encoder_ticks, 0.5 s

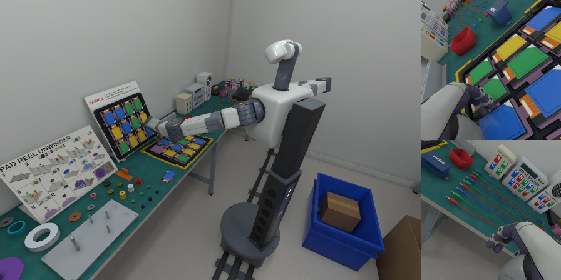R joints 44 93 -62 122 74 -38 15, 443 -380 171, 0 0 -100, 94 34 0, 64, tips 15 7 125, 24 86 126, 7 86 125, -10 40 66, -21 39 60. L joints 60 43 -73 47 116 -59 -81, 635 349 25, 2 1 -100, -40 92 0, 55, tips 15 -11 125, 24 -81 126, 6 -81 125, -10 -41 59, -22 -40 54. Torso joints 749. Base. Camera -465 890 854, 62 -55 -55, -63 -77 6
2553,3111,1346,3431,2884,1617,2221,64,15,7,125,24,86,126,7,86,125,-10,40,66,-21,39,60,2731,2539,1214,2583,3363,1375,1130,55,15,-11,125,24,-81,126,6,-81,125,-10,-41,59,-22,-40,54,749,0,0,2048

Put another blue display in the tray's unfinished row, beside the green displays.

2553,3111,1346,3431,2885,1617,2221,64,15,7,125,24,86,126,7,86,125,-10,40,65,-21,39,60,2726,2534,1217,2573,3363,1377,1122,40,15,-14,125,24,-80,126,6,-79,125,-10,-42,58,-21,-40,53,749,0,0,2048
